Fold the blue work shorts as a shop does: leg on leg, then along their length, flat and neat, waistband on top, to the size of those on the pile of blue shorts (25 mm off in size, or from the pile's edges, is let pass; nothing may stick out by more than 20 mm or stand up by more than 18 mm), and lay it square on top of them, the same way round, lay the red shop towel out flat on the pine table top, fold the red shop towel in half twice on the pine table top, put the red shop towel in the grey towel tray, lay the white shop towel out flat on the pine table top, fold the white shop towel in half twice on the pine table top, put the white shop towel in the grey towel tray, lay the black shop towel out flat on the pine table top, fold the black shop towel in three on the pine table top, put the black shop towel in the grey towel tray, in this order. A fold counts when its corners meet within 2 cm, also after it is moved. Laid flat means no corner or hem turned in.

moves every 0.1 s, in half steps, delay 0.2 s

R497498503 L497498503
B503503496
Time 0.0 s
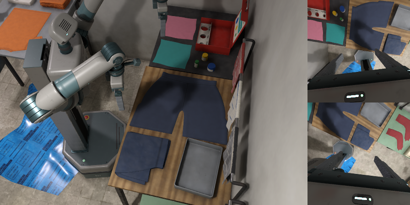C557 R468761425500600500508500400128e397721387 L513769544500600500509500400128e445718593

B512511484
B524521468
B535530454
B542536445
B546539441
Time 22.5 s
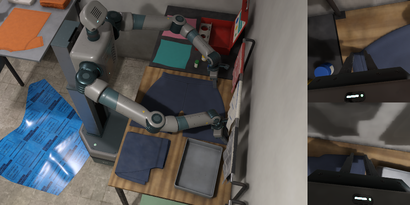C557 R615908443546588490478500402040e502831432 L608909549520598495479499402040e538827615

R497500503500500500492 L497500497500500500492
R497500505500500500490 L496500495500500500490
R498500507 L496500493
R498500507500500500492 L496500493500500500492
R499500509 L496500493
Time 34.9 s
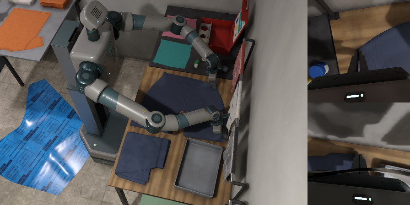C557 R613901447546588490478500402003e500825427 L605905543521598495478499402006e539824614

R465428507499500498500 L477454506500500494500
R463428508 L477454506497500492500
R461428509499500498500 L474454504497500492500
R459428509499500498500e484466470 L475454506497500492500
R458430507499500498500e484466471 L475456506497500492500
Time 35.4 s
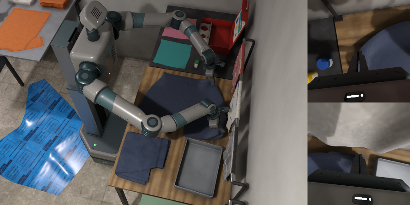C557 R605887449547588489478500402003e496818418 L601896544526596494478500402006e538820621

R456432508499500496500e484464471 L472456505497500492500
R454434509 L470458506499500492500
R451436512 L468458506499500492500
R451436510499500498500 L469460508499500492500
R449438511499500498500 L466460507497500492500
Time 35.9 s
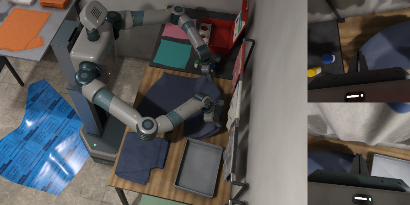C557 R597873450549586489478500402003e492811411 L595887545532595493478500402006e536816628

R447440511499500496500 L466462507497500491500e492482528
R443442512 L465462507499500490500
R443444512499500496500 L463464508499500490500
R441444513e480474477 L463464508499500490500
R439448514501500497500e478474478 L463466508499500490500
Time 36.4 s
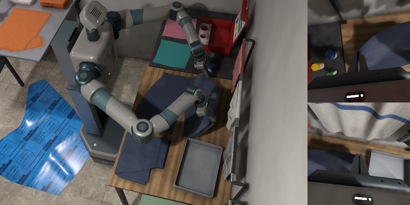C557 R586860453551585488478500402003e487806405 L589879547538592491479500402006e535813634

R437448514499500498500e478474478 L461468509497500491500
R437452512499500498500e479476480 L459470509497500492500
R435454513499500498500e479476482 L459470509497500492500
R433456514499500498500 L459472509499500492500
R433456514499500498500 L459472509499500490500
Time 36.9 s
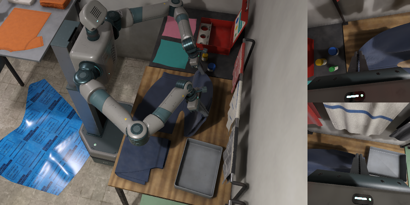C557 R574850456553584488478500402003e481800400 L581872548544589490478499402006e533810639

R431458514499500498500 L457472510499500490500
R431460514499500498500 L457474510499500490500
R429462515499500498500 L455476511499500492500
R430464517499500496500 L455476511499500492500
R429464515e484478490 L454478509497500492500
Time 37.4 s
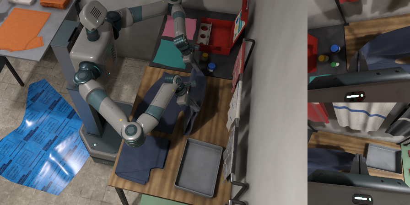C557 R559841459555583488478500402003e477796396 L572867551551585489478500402006e531809643

R429466515e484478489 L455478511497500491500
R429468515499500498500e484476490 L457480510497500492500
R439474514 L463482508500500494500
R453480511 L470486506501500496500
R472490505500500500500
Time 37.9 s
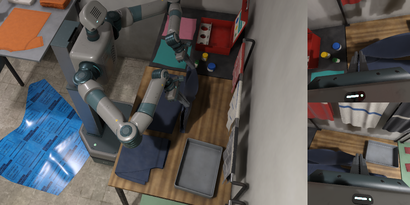C557 R546835462557581487478500402003e473791393 L564863552556582487478499402006e529809646

hold
L496498501
hold
hold
hold
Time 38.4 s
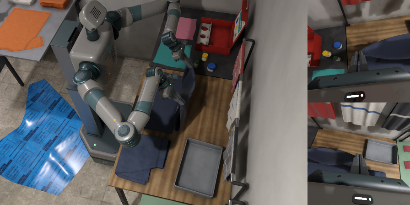C557 R542833462557581487478500402003e472791393 L561862553557581487478500402006e529808646

hold
hold
hold
hold
R498496501 L500498500
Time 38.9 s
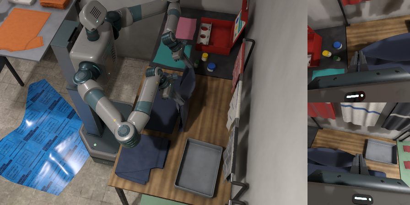C557 R542833462557581487478500402003e472790393 L561862553557581487478500402006e529808646

R500496500 L502498499 B498500500
R504496501 L504498499 B497500500
R506498500 L506498498499500498500 B496500500
R508498499 L508496497 B495500500
R511498496 L512498498 B494500500
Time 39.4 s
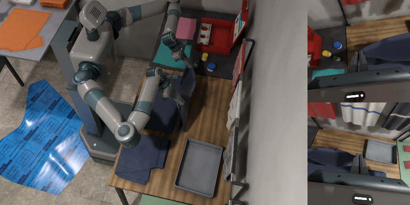C557 R542833462557581487478500402003e472790393 L561862553557581487478500402006e529808646

R513498496 L514498498 B493500500
R515496495 L518496496 B492500500
R520498496 L520498496 B490500500
R522498495 L522496495 B489500500
R523498494 L523496494 B489500500
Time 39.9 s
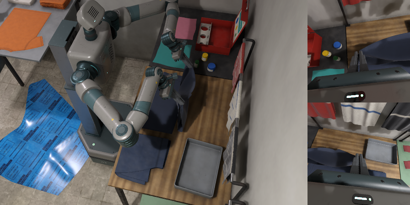C557 R541833462557581487478500402003e468791395 L561862553557581487478500402006e525809646

R525498494 L525496494e504496492 B488500500
R529498493 L530498494e504496492 B487500500
R530498494 L532498494e505494490 B487500500
R530496494 L532498494 B486500501
R534498493 L533498491 B485500501
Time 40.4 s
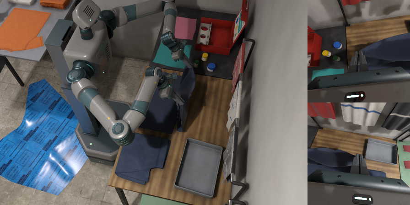C557 R541833462557581487478500402003e464791397 L561862553557581487478500402006e520808646

R535496493 L535498493 B484500500
R535496491 L535496491 B484500500
R537498490 L537498490 B483500500
R539498489e512498511 L539498491 B483500500
R539498491 L539498491 B483500500
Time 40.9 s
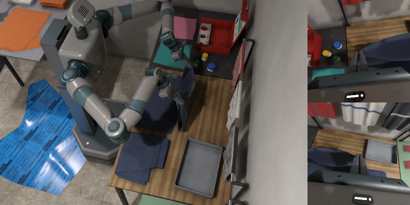C557 R541833463557581487478500402003e458793400 L560862553557581487478500402006e513808646

R541496491 L541496491 B483500500
R542496493 L541496491 B482500500
R541496491 L543496490 B482500500
R541496489 L541498491 B482500501
R541496489 L541498491e508498480 B482500501
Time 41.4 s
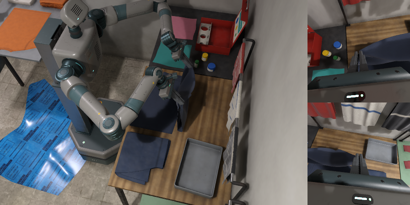C557 R541833463557581487478500402003e452792405 L561862553557581487478500402006e505808645

R541498491 L541498491e508498480 B482500500
R541498491 L541496491e508496480 B482500500
R539498491 L541496491e508498480 B482500500
R541498489 L541498491 B482500500
R539496491 L539496491 B483500500
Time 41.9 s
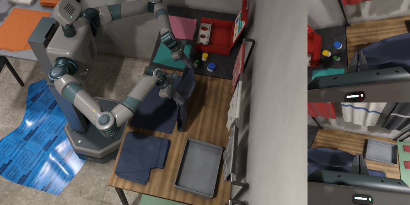C557 R541833463557581488479500402003e446793409 L561862553557581487478500402006e497808643

R537496492 L539496491 B483500500
R537496492 L537496492 B484499500
R535498493 L537498492 B484500500
R533496491 L533496491 B485500501
R533498491 L533498491 B486500500
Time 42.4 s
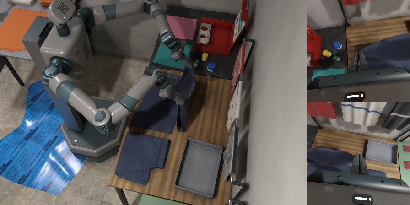C557 R541833463557581488479500402003e441793414 L561862553557581487478500402006e491808641

R531496492e516496518 L530496495 B487500500
R529498493 L529498493 B487500500
R527498493 L527498493 B488500500
R523496494 L523498494 B489500500
R521496493 L523496494 B490500500
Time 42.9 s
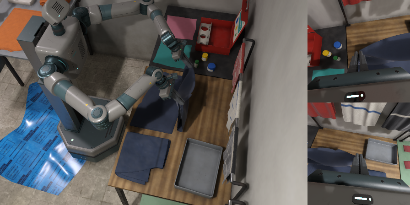C557 R542833463557581488479500402003e437793419 L561862553557581487479500402006e485808638

R522498495 L522498497 B491500500
R518498496 L520496496 B492500500
R516498497 L515498495 B493500500
R512498498 L513498496 B494500500
R510496497 L510498499 B495500500
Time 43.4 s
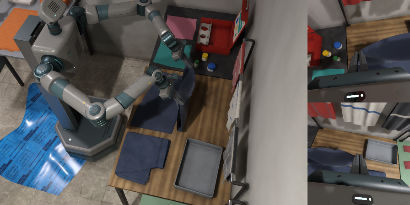C557 R542833462557581488479500402003e434793422 L561862553557581487479500402006e482808636

R508498498 L508496499 B496500500
R506498498 L504498501 B497500501
L502496499
hold
hold
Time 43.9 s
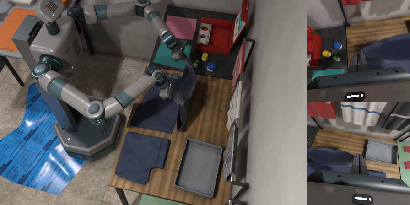C557 R542833463557581488479500402003e434793424 L561862553557581487479500402006e480808636

L498498501
hold
hold
hold
hold
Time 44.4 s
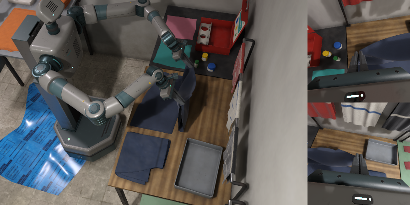C557 R542833463557581488479500402003e434793424 L562862553557581487479500402006e480808636

hold
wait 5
R490498501498500494500 L492498502498500494500
R479500500498500486500 L487498504498500486500
R466502500495500478500 L480500509495500478500
R458502501493500471500 L473500509495500472500
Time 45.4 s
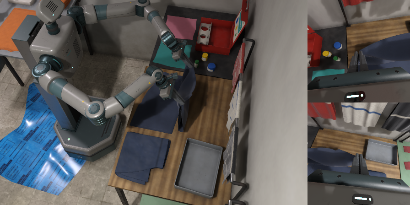C557 R541833463559580487479500402003e433794422 L561862553559579487479500402006e480809637

R453502503494500468500 L471500509494500468500
R453504505493500466500 L471500509493500466500
R453506505493500466500 L472502511493500465500
R454506507493500465500 L471502509493500465500
R454508507493500465500 L470504510493500465500e481544531
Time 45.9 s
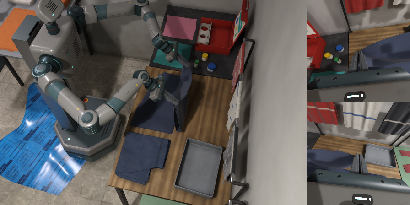C557 R533834463575564483479500402003e424800413 L556863555575564484479500402006e476816646

R454508508493500465500 L469504508493500466500
R454510508493500466500e472546480 L471506507491500467500
R454512508491500467500e472548480 L471506507491500467500
R455512510491500467500e476550485 L471508507493500465500
R455512510491500465500e477558488 L471508507493500465500
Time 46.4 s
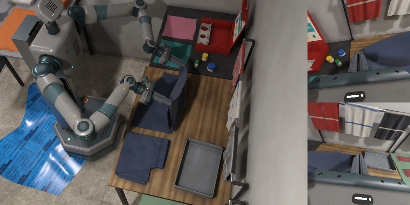C557 R523837465589540480479500402003e417810407 L550864557589541480479500402006e472825652

R455514510493500465500e479560492 L471508507493500465500
R455516510493500465500 L472508505493500465500
R457518510493500465500 L470508505493500465500
R457516510493500466500 L472508505493500465500
R465514507493500471500 L475508506493500471500
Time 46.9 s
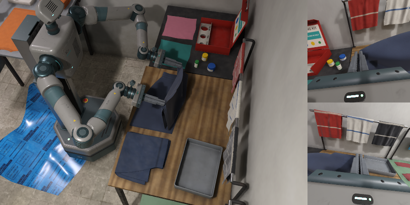C557 R515840466596519479479500402003e412822405 L545866558596519479479500402006e467838655

R471510507495500477500 L480506504495500477500
R482506504
R490502503
hold
L498498501499498498500
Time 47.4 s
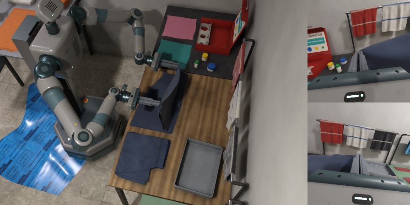C557 R510843468598504479479500402003e409830405 L541868559598504478478500402006e464845655

hold
hold
L498496501500500500500
hold
hold
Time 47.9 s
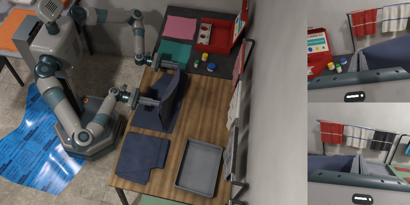C557 R510843468598504479479500402003e409830405 L541868558598503479479500402006e464846654

L499498503
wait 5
R502488499 L500492500
R508478498e506484500 L506488498e507488496
R522468495e511476501 L514482498e510484492
R534466493e516474503 L522482495
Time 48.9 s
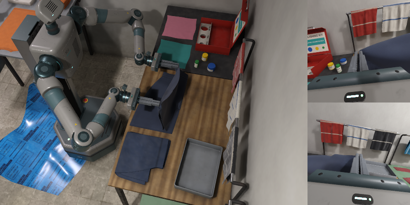C557 R510842468598504479479500402003e409830405 L541867559598504479479500402006e464845655

R546474492e516480505 L528484495
R551482490e518486509 L530486495
R556488486e518490511 L532488494
R553496487e519494513 L527492493
R539512491e514502510 L520502496501500502500
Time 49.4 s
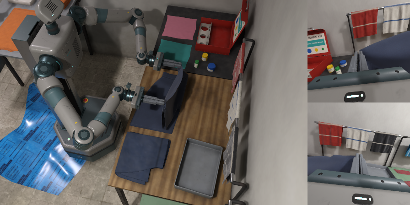C557 R518837466598504479479500402003e412825406 L547865558598503479479500402006e466842653

R520530498 L508514498502500506500
R500548500 L498524501501500508500
R486554502 L490528501501500508500
R475552506 L482528504501500510500
R465546507501500502500e490526501 L475526506503500510500
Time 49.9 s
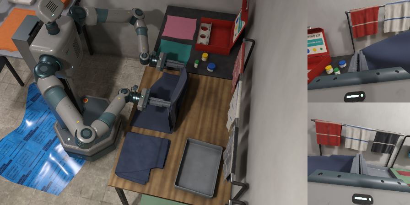C557 R525842464598504479479500402003e413829408 L550867557598507479479500402006e466843652

R457542510e487522498 L469524508503500510500
R451538510501500504500e484522497 L467524509502500508500
R449538510e484524497 L466522507502500508500
R449538512e487522498 L466520507502500506500
R451538512501500502500e487524500 L469518508500500506500
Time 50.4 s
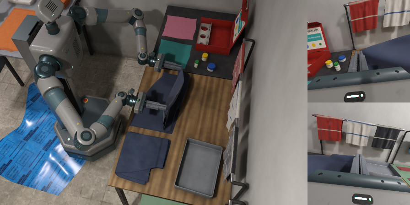C557 R517852466598505479479500402003e410834407 L545873558597513479479500402006e465844654

R453538511501500504500 L469520508501500508500
R453540511502500506500 L471522507501500508500e497502503
R451540512500500506500 L473522507502500508500
R451540510500500506500 L473520507502498506500
R451540510500500506500 L475520506502498506500
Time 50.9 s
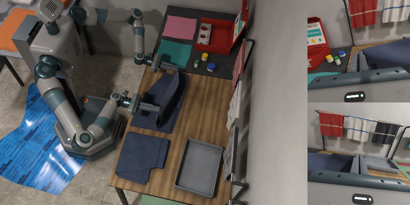C557 R507861468597508479479500402003e407839407 L539877559596519479479500402006e464845656

R451540510502502506500 L475520506502500506500
R451540512502502506500e490520501 L474520504502500508500
R451540512502500506500 L475520506502500508500
R453540511502500508500 L475520506501500508500
R452540509502500508500 L475520506501500508500
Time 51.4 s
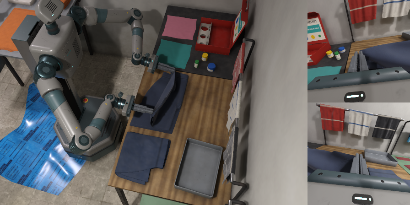C557 R498869470597513479479500402003e403844407 L534882560595523479479500402006e462846656

R452540509501500508500 L475520506501500508500
R451542510501500510500 L475522506503500510500e499500503
R451542512501500510500 L475522506503500510500e501498502
R453542511504500511500 L475522506503500510500
R453544511502500512500e490516503 L473522507502500512500
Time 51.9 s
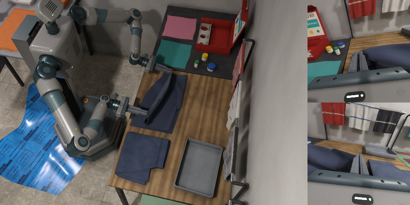C557 R488878472596519479479500402003e400848407 L529887561593530480479500402006e461847658

R453544511502500514500e490514503 L473522507502500514500
R453544511502500514500e490514503 L473522507502500514500
R461536509e490514503 L478518505504498511500
R470528505502500508500 L482514504502498508500
R482516504
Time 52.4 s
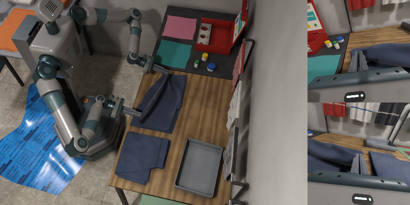C557 R479888474594528480479500402003e397852407 L524892563590538480479500402006e461847659

R490506503501500504500 L494504500
R496500501
hold
hold
hold
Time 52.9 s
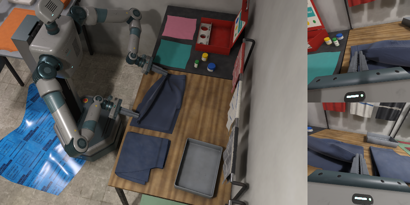C557 R476891475593531480479500402003e396852407 L522893563590540481479500402006e461847658

hold
R500496500 L498496501
R508488499499500498500 L504492501
R518480496499500496500 L510486499499500498500
R534466493498500494500 L518480498498500494500
R543456490498500492500 L524474496498500492500
R551448488498500492500e522470497 L528472495498500492500
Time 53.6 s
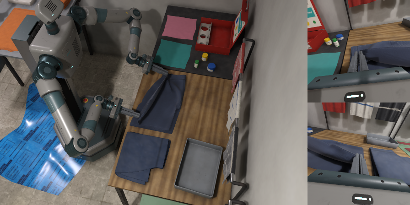C557 R479888474593529480479500402003e397851407 L524892562590540481479500402006e461847658

R553448487498500492500e524468496 L532470494498500492500
R553446487499500492500e524466496 L532470494499500492500
R553446487499500492500e520470498 L530468495499500490500
R551444488499500490500e520468498 L530468495499500490500
R551446488497500490500e518472498 L530468495497500490500
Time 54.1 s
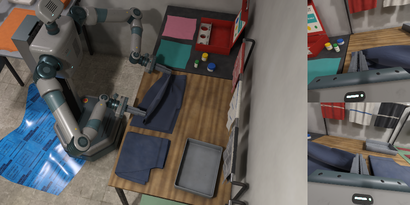C557 R490878472595524480479500402003e401845406 L530886561592534480479500402006e463845657

R551446488497500490500e519472500 L530470495498500492500
R553446487498500492500 L530470495498500492500
R553446487498500494500 L532468494499500492500
R551446488500500494500 L532468496499500492500
R549444488 L530466495e512484492
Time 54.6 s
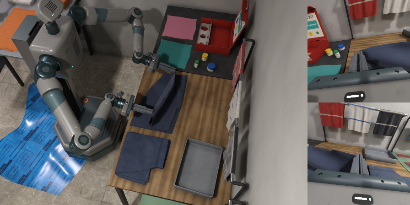C557 R501867469596518479479500402003e405839406 L537881560594528480479500402006e464843656

R549444488499500496500 L530468496498500494500e512482492
R549444488499500496500 L530468495498500494500
R548444486499500496500e521462501 L530468495498500494500
R548444486499500496500 L530466496498500494500
R548442486499500496500 L530466496498500494500
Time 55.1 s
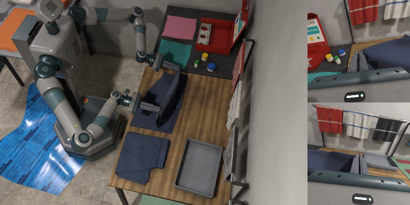C557 R512856466597515479479500402003e409833406 L544874559595524479479500402006e466840654

R548444486499500496500 L530468496498500494500
R549444488499500496500 L530468496498500494500
R551446488498500494500e518472505 L532468496498500494500
R551446488e521470508 L532470494500500494500
R553450487501500496500e522472510 L535472493500500494500
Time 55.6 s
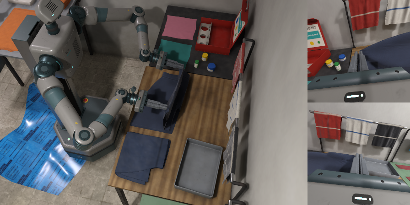C557 R522845463597513479479500402003e412827406 L551868558596520479479500402006e468838653

R555454487501500496500e523476512 L535476493500500494500
R559458487 L539478491498500494500
R559460487499500498500 L540480493498500494500e512492479
R547466489 L535486493498500494500e510494480
R529478493 L526492496498500494500
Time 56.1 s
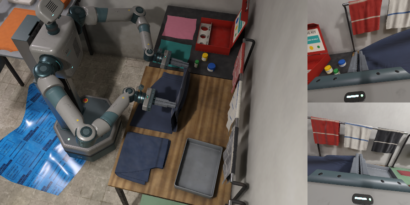C557 R535836461597510479479500402003e417821408 L559864556596516479479500402006e470836650

R496494499 L506506500
R466514507 L489516504
R452536509 L473526507
R455550510e486532496 L465530507
R459558509 L461534509501498502500
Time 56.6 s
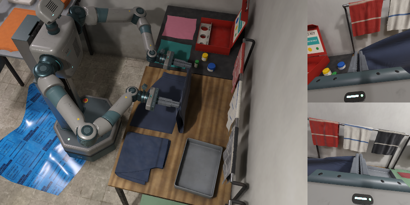C557 R535836461597510479479500402003e416822408 L560865555597514478478500402006e469838649

R459558509 L461536509501498504500
R453556511 L459534511502498506500e492510509
R447550511 L459532511502500508500
R443546512 L459528509
R445544512e482528495 L461526509502500506500
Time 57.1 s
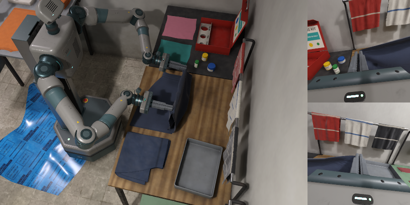C557 R526848463597510479479500402003e413829407 L553873557596517479479500402006e467841652

R453536511 L466524507502500506500
R463528510 L475516506
R478514505 L484510503
R488506502
hold
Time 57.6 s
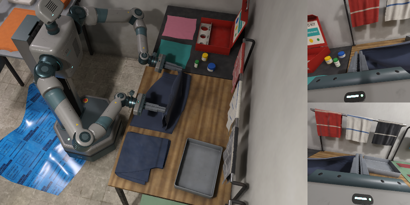C557 R517856465597510479479500402003e409834406 L546877559596521479479500402006e465843653

hold
R498498501
hold
hold
hold
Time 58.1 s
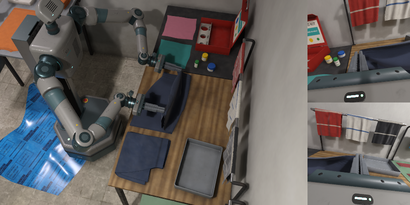C557 R517856465597510479479500402003e409834406 L546878558596521479479500402006e465843653

hold
hold
hold
hold
hold
